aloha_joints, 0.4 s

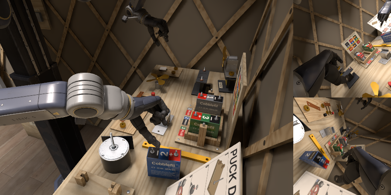R joints 68 59 -91 96 86 -48 -88, 524 -179 201, 60 4 -80, -5 100 1, 43, tips 15 7 124, 15 86 125, 6 44 74, -10 40 66, -21 39 60. L joints 20 99 131 116 -59 -116 -164, 364 345 260, 48 -21 -85, -78 35 -52, 31, tips 15 -15 125, 15 -78 125, 6 -43 74, -10 -41 66, -22 -39 59. Torso joints 710. Base. Camera 642 -533 574, -32 75 -57, 93 36 -5
[0.351, 1.727, 2.281, 2.023, -1.031, -2.017, -2.858, 0.32, 0.015, -0.015, 0.125, 0.015, -0.078, 0.125, 0.006, -0.043, 0.074, -0.010, -0.041, 0.066, -0.022, -0.039, 0.059, 1.183, 1.024, -1.591, 1.676, 1.507, -0.840, -1.535, 0.45, 0.015, 0.007, 0.124, 0.015, 0.086, 0.125, 0.006, 0.044, 0.074, -0.010, 0.040, 0.066, -0.021, 0.039, 0.060, 0.710, 0.000, 0.000, 0.000]

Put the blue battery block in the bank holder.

[0.353, 1.724, 2.283, 2.022, -1.030, -2.018, -2.861, 0.32, 0.015, -0.015, 0.125, 0.015, -0.078, 0.125, 0.006, -0.044, 0.074, -0.010, -0.041, 0.065, -0.021, -0.039, 0.059, 1.148, 0.892, -1.628, 1.487, 1.618, -0.821, -1.930, 0.45, 0.015, 0.007, 0.124, 0.015, 0.086, 0.125, 0.006, 0.044, 0.074, -0.010, 0.040, 0.066, -0.021, 0.039, 0.060, 0.711, 0.000, 0.000, 0.000]
